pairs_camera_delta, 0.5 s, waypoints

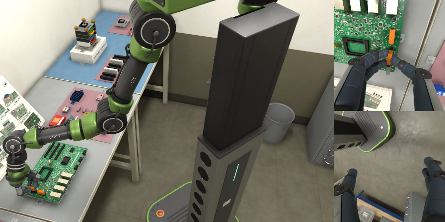R 306 -51 1784, -2 90 44, -11 -44 89, 126, tips 0 -75 146, 12 74 147, -12 74 147. L -538 300 1214, 2 61 79, -24 77 -59, 2, tips 0 10 144, 12 -9 146, -12 -10 146. Base. Camera 2000, 2 -72 -70

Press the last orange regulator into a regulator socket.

R: position x=+0 y=+0 z=+0 index index_x=+0 index_y=+0 index_z=+0 middle middle_x=+0 middle_y=+0 middle_z=+0 | L: position x=+0 y=+4 z=+5 rotation rx=-0.3 ry=-1.2 rz=+0.0 grip=-2 thumb thumb_x=+0 thumb_y=-26 thumb_z=-15 index index_x=+0 index_y=+23 index_z=-12 middle middle_x=+0 middle_y=+22 middle_z=-12 | base forward=+0 left=+1 turn_left=+0.0
